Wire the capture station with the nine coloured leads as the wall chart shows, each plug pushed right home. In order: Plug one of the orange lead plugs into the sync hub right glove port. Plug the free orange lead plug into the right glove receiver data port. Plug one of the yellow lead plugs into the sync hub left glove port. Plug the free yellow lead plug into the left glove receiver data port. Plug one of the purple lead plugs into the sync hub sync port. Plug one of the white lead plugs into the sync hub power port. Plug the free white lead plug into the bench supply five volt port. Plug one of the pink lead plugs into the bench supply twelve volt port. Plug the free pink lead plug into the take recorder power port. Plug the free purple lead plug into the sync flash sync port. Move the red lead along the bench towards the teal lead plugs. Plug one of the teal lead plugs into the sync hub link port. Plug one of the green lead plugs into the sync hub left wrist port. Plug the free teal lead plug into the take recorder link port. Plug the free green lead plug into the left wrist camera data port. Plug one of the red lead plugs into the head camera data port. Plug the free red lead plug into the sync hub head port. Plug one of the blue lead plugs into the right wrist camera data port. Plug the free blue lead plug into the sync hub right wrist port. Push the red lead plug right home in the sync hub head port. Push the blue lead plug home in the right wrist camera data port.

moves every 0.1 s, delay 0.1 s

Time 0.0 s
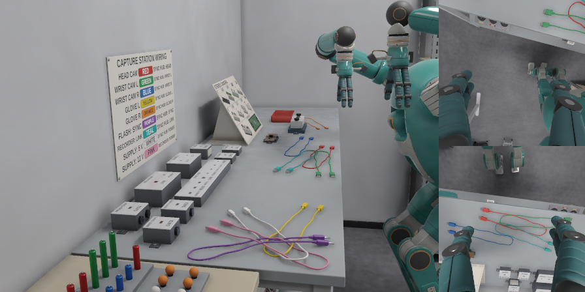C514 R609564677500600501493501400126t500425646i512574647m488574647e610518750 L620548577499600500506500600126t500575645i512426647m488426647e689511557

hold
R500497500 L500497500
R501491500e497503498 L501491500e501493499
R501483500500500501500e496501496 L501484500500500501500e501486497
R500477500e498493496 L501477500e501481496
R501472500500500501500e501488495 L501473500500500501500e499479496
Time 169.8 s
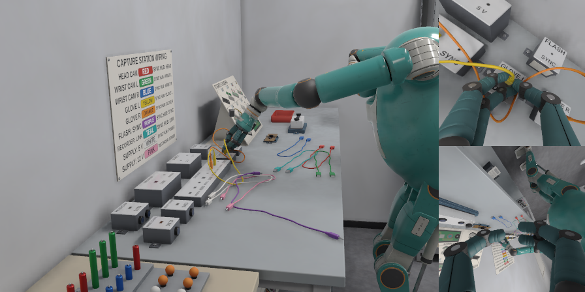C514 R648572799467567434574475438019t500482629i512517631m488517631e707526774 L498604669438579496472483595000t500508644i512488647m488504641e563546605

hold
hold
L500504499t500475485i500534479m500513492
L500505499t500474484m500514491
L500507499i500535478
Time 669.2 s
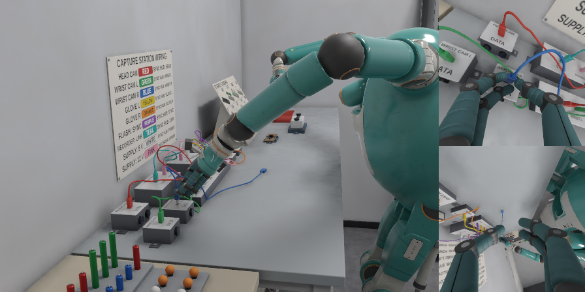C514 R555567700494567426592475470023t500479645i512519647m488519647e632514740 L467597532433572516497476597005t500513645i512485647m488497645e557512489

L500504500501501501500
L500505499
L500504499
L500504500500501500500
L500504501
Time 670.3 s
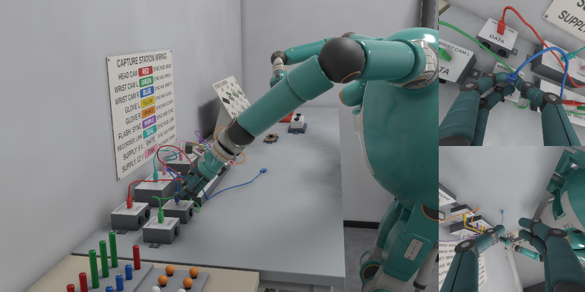C514 R555567700494567426592475471023t500479645i512519647m488519647e632514740 L467599532432572517499476597002t500512645i512485646m488499644e557514489

L499504499
L500506500i500513495
L500507500
hold
hold
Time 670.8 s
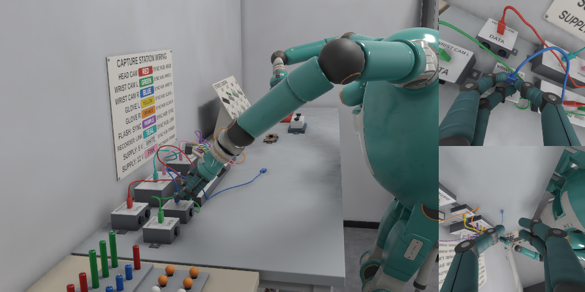C514 R555567700494567426592475470023t500479645i512519647m488519647e632514740 L467599532432571517499475597001t500511645i512485646m488501643e557515489

hold
L501507500
hold
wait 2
L500504500t500494498i500507498m500501499
L500501500t500501500i500501500m500501500
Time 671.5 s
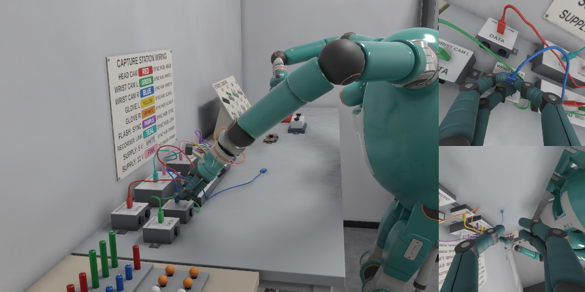C514 R555567700494567426592475471023t500479645i512519647m488519647e632514740 L467600532432571517499475597001t500511645i512485646m488501643e557515489

L500501500t500502500i500499500m500498500
L500500500t500503500i500498500m500497500
Lt500503500i500496500m500495500
L500499500500500499500t500506500i500494500m500488502
L500498500500499496500t500504500m500485502e495489508
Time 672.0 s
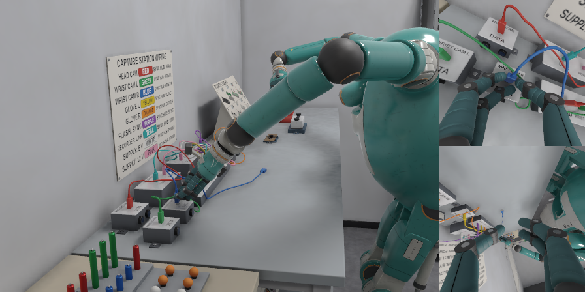C514 R555567700494567426592475470023t500479645i512519647m488519647e632514740 L467599532433572517499476597009t500515645i512481646m488498643e557514489

L499495500499497493500t500503500m500487502
L498492500498496490500
L499494499498496487500m500496501
L497493500498496486500i500501500m500497501
L497495501498495486500i500503500m500498501
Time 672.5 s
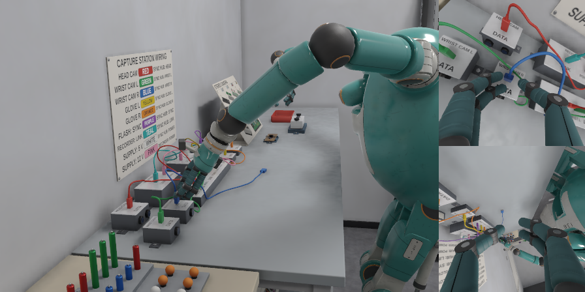C514 R555567700494567426592475471023t500479645i512519647m488519647e632514740 L466596531445583513489478597022t500519645i512477647m488483646e552505497

L497497501499495486500i500504500
L496497502499496486500
L496497501499496488500
L498498501499497491500
L499499501499498495500
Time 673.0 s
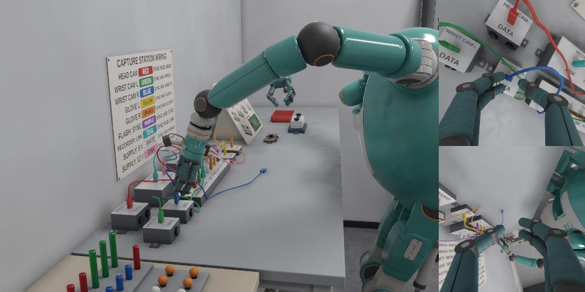C514 R555567700494567426592475470023t500479645i512519647m488519647e632514740 L465594532466594508476483596021t500519645i512481646m488482647e547507504

hold
L500500500500500500500
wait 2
Lt500497500i500504500m500504500
L500501499t500496500i500505500m500505500
L499501498i500505500m500505500
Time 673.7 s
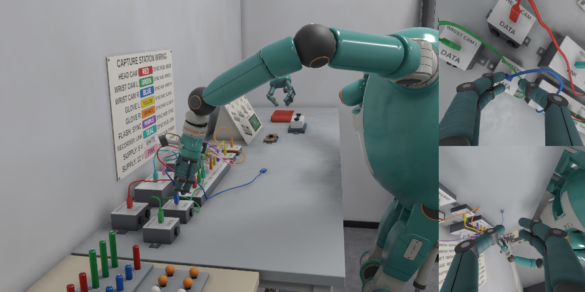C514 R555567700494567426592475470023t500479645i512519647m488519647e632514740 L465594532468595508475484595016t500517645i512484647m488484647e546507505

L499500498t500496500i500505500m500505500
L500500498t500496500i500505500m500505500
Lt500496500i500505500m500505500
L499501499t500496501i500505500m500505500
L499501499t500496501i500505500m500505500
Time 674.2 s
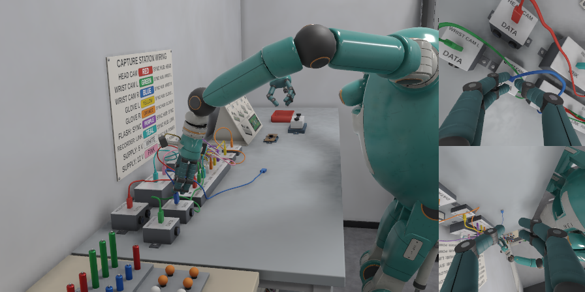C514 R555567700494567426592475470023t500479645i512519647m488519647e632514740 L465594531468595508475484595004t500512645i512490647m488491647e546507504

Lt500496500i500505500m500505500
L500500499t500494500i500505500m500506500
Lt500499500i500501500m500506500
Lt500495498i500505498m500503499
Lt500490495i500509496m500506497
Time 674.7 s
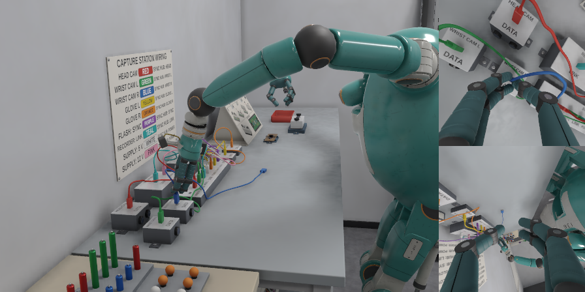C514 R555567700494567426592475470023t500479645i512519647m488519647e632514740 L465595531468595508475484595000t500509646i512493648m488498647e546507504

Lt500486494i500512495m500508496
hold
hold
L500501501
hold
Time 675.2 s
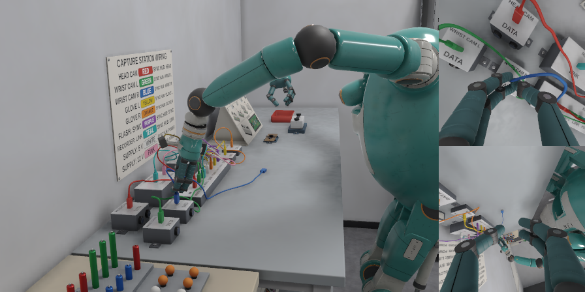C514 R555567700494567426592475471023t500479645i512519647m488519647e632514740 L465595531468595508475484595000t500506646i512494647m488499646e546507504

L501502502
L502502503
L502503503
L501503503
hold
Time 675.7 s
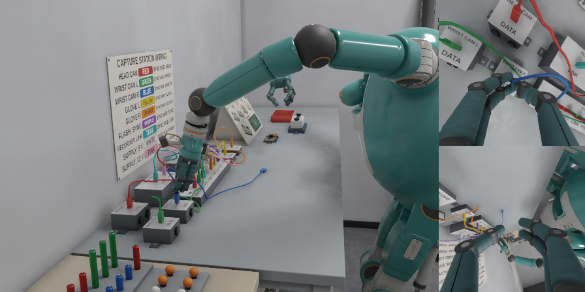C514 R555567700494567426592475471023t500479645i512519647m488519647e632514740 L465595532468594508475484595000t500506646i512494647m488499646e546507505

Lm500507496
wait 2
L501504500t500483491i500515493m500511494
L501505500t500479488i500519491m500514492
L501507500
L501507500m500514492
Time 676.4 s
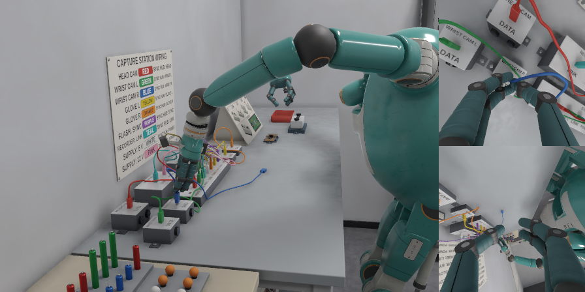C514 R555567700494567426592475471023t500479645i512519647m488519647e632514740 L465595532468594508475484595000t500505645i512495647m488499646e546507505

L501507500
hold
hold
hold
hold
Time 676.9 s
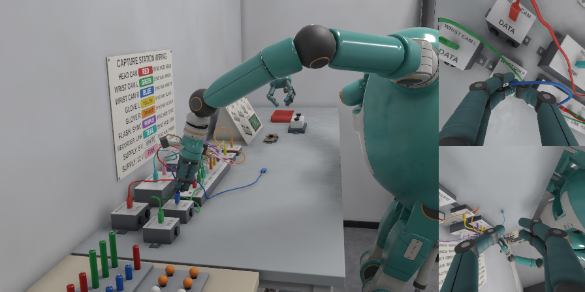C514 R555567700494567426592475471023t500479645i512519647m488519647e632514740 L465595532468594508475484595000t500503644i512497646m488500645e546507505

hold
hold
hold
hold
hold
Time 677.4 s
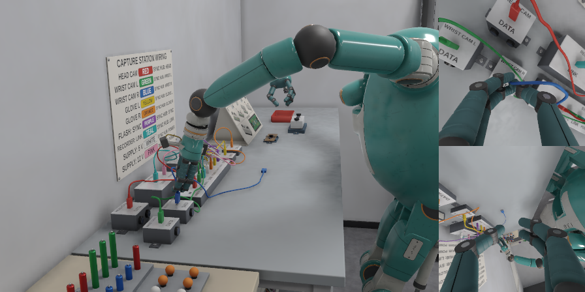C514 R555567700494567426592475471023t500479645i512519647m488519647e632514740 L465595532468594508475483595000t500503644i512497646m488500645e546507505

hold
hold
hold
hold
L500505499t500483490i500515492m500512493
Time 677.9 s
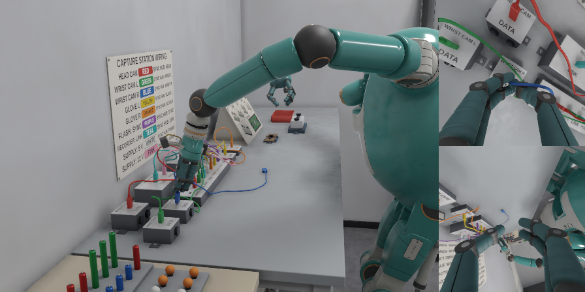C514 R555567700494567426592475471023t500479645i512519647m488519647e632514740 L465595532468594508475483595000t500503644i512497646m488500645e546507505

L500504500t500485492i500514494m500511495
L499504500t500486493i500513494m500510495
L499503500t500487493i500512494
L499503500t500488494i500511495m500509496
L498503500
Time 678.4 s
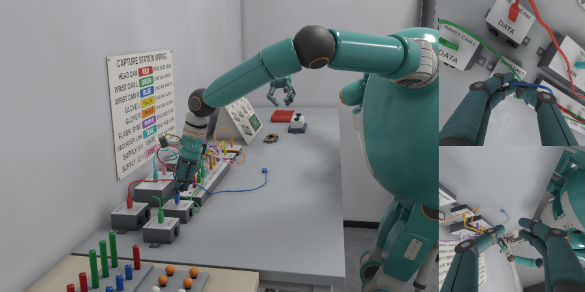C514 R555567700494567426592475470023t500479645i512519647m488519647e632514740 L464595533468594508475484595000t500504644i512497646m488500645e546508505

Lm500508496
Lt500489494
Li500510495
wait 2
Lt500494497i500505497m500503498
L500502499t500503499i500497499m500495500
L500501500t500509501i500492500m500489501
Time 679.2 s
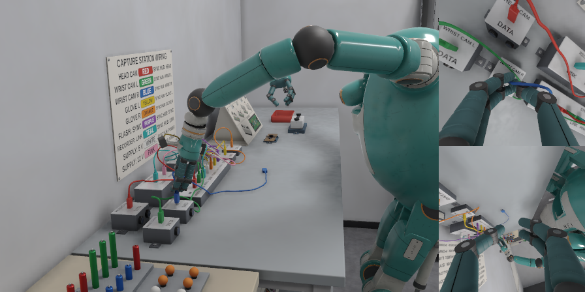C514 R555567700494567426592475470023t500479645i512519647m488519647e632514740 L464595533468594508475484595000t500504644i512497646m488499645e546508506

L500500500t500510502i500490501m500489502
L500499500t500510503i500490502
Lt500504501i500494501m500491503
L501501499t500501500i500496500m500492502
L502501498t500499500i500499500m500492503
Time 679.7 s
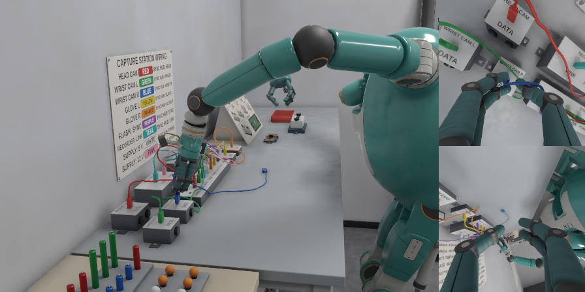C514 R555567700494567426592475470023t500479645i512519647m488519647e632514740 L464595533468595508475484595009t500514646i512486647m488491645e546507505

L503501497t500499500i500502500m500492503
L503502498m500492503
Li500503500
Lm500501500
Lm500504499
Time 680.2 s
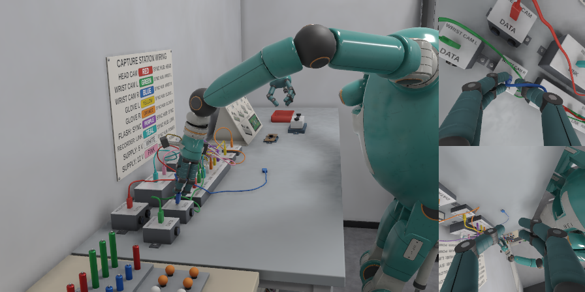C514 R555567700494567426592475471023t500479645i512519647m488519647e632514740 L465595532468595508475484595010t500513646i512488647m488484648e546507504

L500500500
Lm500503499
Li500499500
hold
L501500499
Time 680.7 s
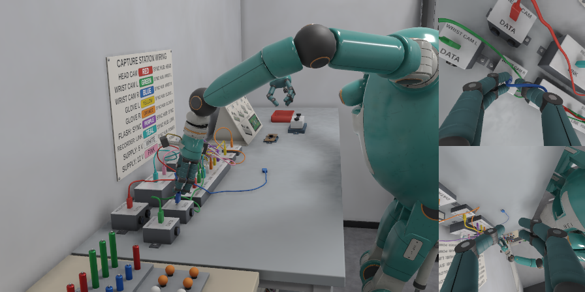C514 R555567700494567426592475470023t500479645i512519647m488519647e632514740 L465595532468595508475484595008t500513646i512488647m488488647e546507504

L502500498
L502500497
L502501497
L503501497
L503501497e501496499
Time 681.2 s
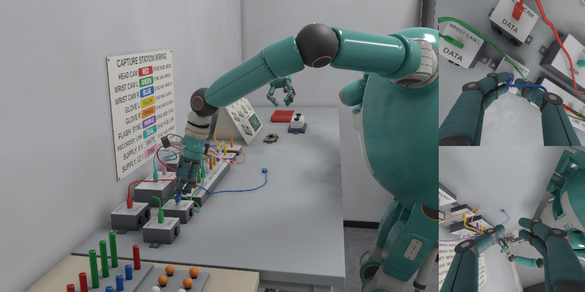C514 R555567700494567426592475470023t500479645i512519647m488519647e632514740 L467595531468595508475484595008t500513646i512488647m488488647e547507503

L502500498
hold
hold
hold
hold
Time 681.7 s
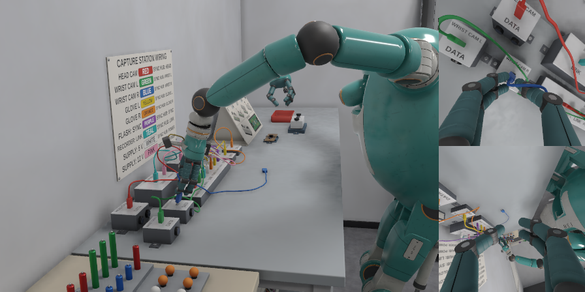C514 R555567700494567426592475470023t500479645i512519647m488519647e632514740 L467595530468595508475484595008t500513646i512488647m488488647e548506503

hold
Lt500498499i500501499m500502499
Lt500495498i500504499m500504499
Lt500499500i500501500m500501500
Lt500496499i500503499m500503499
L499500501t500493497i500506498m500506498
L498501501t500500501i500501500m500501500
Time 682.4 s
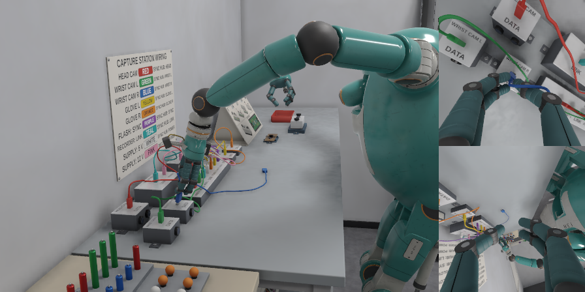C514 R555567700494567426592475470023t500479645i512519647m488519647e632514740 L467595530468595508475484595000t500508644i512491646m488492646e547506503

Lt500503502i500499501m500498501
L499500500t500505502
L499500500t500504501
Lt500503501
hold
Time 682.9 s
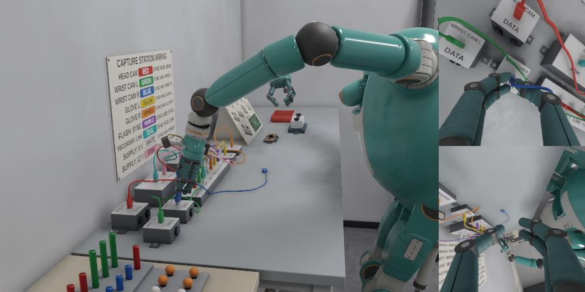C514 R555567700494567426592475470023t500479645i512519647m488519647e632514740 L466595531468595508475484595004t500511646i512491646m488490646e547506504

hold
hold
L500501501500498500500
L499501501500495500500
L499500502500493500500t500499500
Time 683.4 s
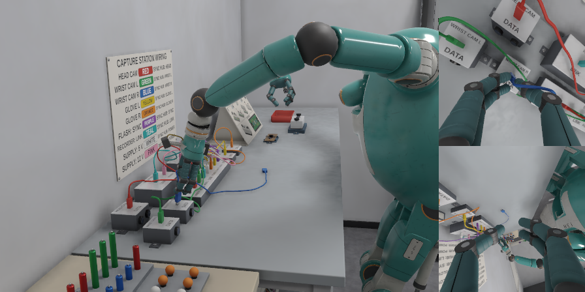C514 R555567700494567426592475470023t500479645i512519647m488519647e632514740 L466595531468594507473484595005t500512646i512491646m488490646e547506504

L498500502500492500500
L498500502500492500500
L499500501500492500500
L499501502500492500500
L499500502500492500500
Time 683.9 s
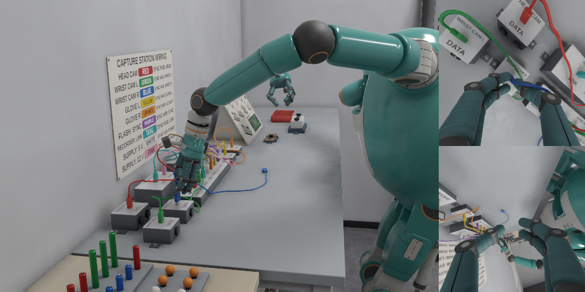C514 R555567700494567426592475471023t500479645i512519647m488519647e632514740 L465595532467594502457483589004t500511646i512490646m488490646e546505507

L499500501500493500500
L499500501500495500500
L499501501500497500500t500500499
hold
hold
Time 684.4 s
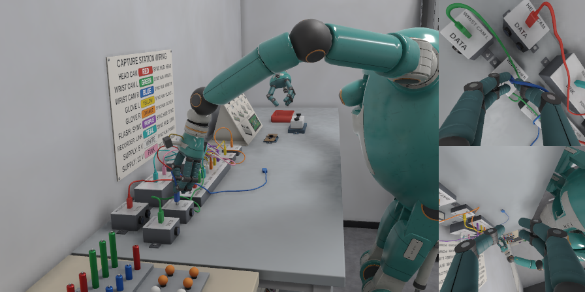C514 R555567700494567426592475470023t500479645i512519647m488519647e632514740 L465595532467594499450483585004t500511645i512490647m488490646e545504508

Lt500499500
hold
hold
L500500500500498500500
L500500501500496500500
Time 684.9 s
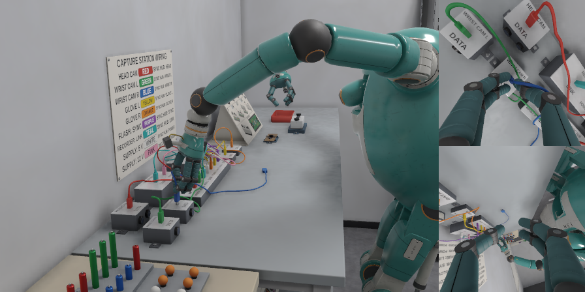C514 R555567700494567426592475470023t500479645i512519647m488519647e632514740 L465595532467594499449483584003t500511645i512490647m488490646e545504508

L500501502499495500500
L500501501499495500500
L500501501500496500500
L500502501
L500503500
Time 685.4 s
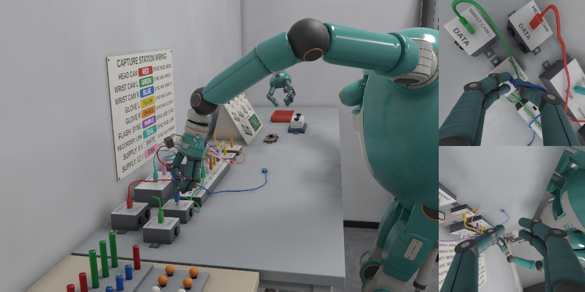C514 R555567700494567426592475470023t500479645i512519647m488519647e632514740 L465595533467594496443484581003t500511645i512490647m488490646e544504510

hold
hold
L500503500
L500505500
L500506500
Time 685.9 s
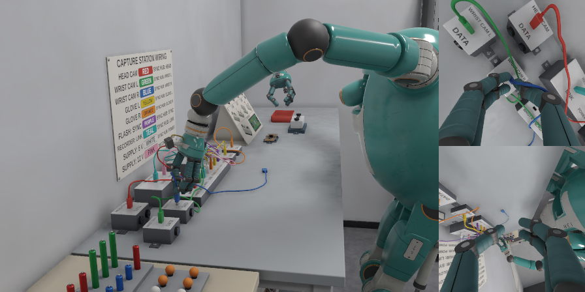C514 R555567700494567426592475471023t500479645i512519647m488519647e632514740 L465596533467594496443483581003t500511645i512490646m488490646e544504510

L500506500
hold
hold
L502507500t500500501i500500501
L502508500
